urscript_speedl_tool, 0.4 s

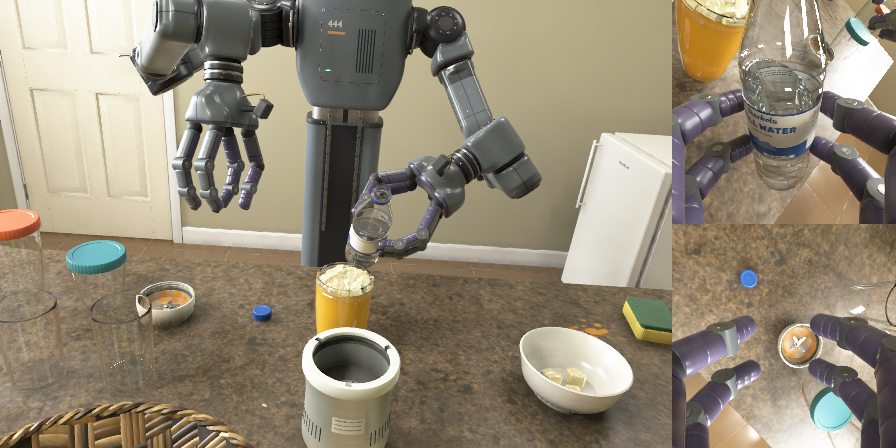R -161 334 787, 1 95 -31, -52 -26 -81, 44, tips 22 -32 176, 22 32 176, -22 32 176, -22 -32 175. L 89 392 831, -78 53 -33, -60 -48 64, 55, tips 22 35 175, 22 -39 175, -22 -35 175, -22 33 175. Camera 530, 3 42 91, 100 -6 0

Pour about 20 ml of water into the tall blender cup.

speedl(in_tool([0.039, -0.064, 0.181, 0.32, -0.18, 0.01]), a=5) # right
rq_move(177) # right
set_thumb([0.000, 0.000, 0.000]) # right
set_index([0.000, 0.000, 0.000]) # right
set_middle([0.000, 0.000, 0.000]) # right
set_ring([0.000, 0.000, 0.000]) # right
speedl(in_tool([0.032, 0.036, 0.100, -0.25, -0.34, -0.49]), a=5) # left
rq_move(187) # left
set_thumb([0.000, 0.000, 0.000]) # left
set_index([0.000, 0.000, 0.000]) # left
set_middle([0.000, 0.000, 0.000]) # left
set_ring([0.000, 0.000, 0.000]) # left
